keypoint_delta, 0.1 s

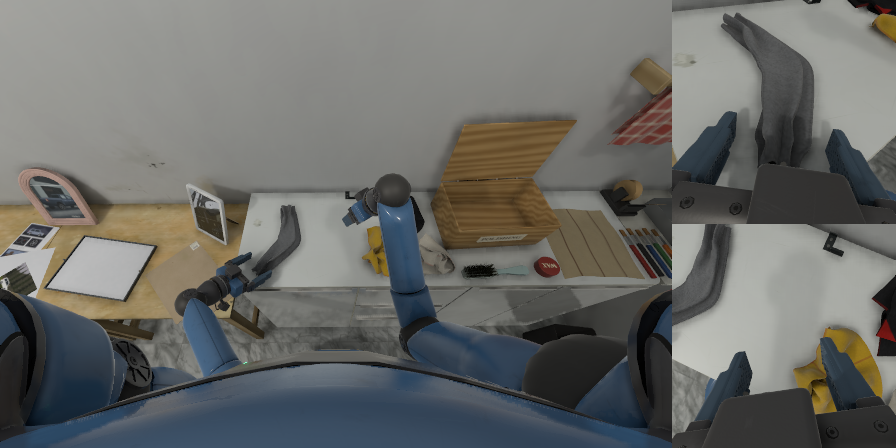R 64 623 421, -24 91 35, 82 0 57, 70. L -260 797 336, 57 47 67, 76 0 -65, 91. Base. Head 0 58. Camera 832, 0 85 53, 100 0 0

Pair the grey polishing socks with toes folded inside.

R500500500 L502503502 B500500500
